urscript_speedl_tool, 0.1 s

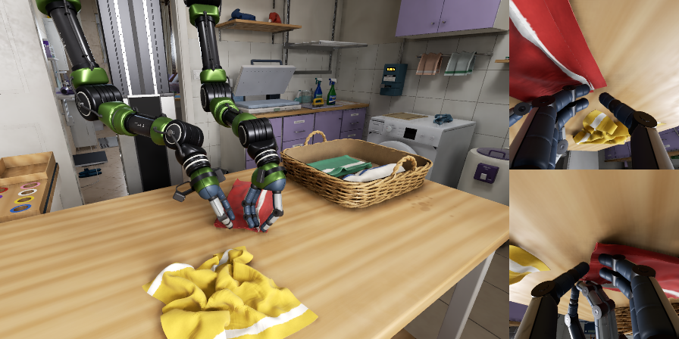R -68 360 575, 41 91 4, -21 5 98, 13, tips 0 -16 146, 12 15 147, -12 14 146. L 13 360 558, -20 92 -35, 79 -6 -61, 13, tips 0 16 146, 12 -14 146, -12 -15 146. Base. Camera 1263, 0 36 93, 100 0 0

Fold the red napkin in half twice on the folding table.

speedl(in_tool([0.000, 0.000, 0.000, 0.00, 0.00, 0.00]), a=5) # right
rq_move(221) # right
set_thumb([0.000, 0.000, 0.000]) # right
set_index([0.000, 0.000, 0.000]) # right
set_middle([0.000, 0.000, 0.000]) # right
speedl(in_tool([0.005, 0.004, -0.004, 0.00, 0.00, 0.00]), a=5) # left
rq_move(226) # left
set_thumb([0.000, 0.000, 0.000]) # left
set_index([0.000, 0.000, 0.000]) # left
set_middle([0.000, 0.000, 0.000]) # left
set_base([0.000, 0.000, 0.00])
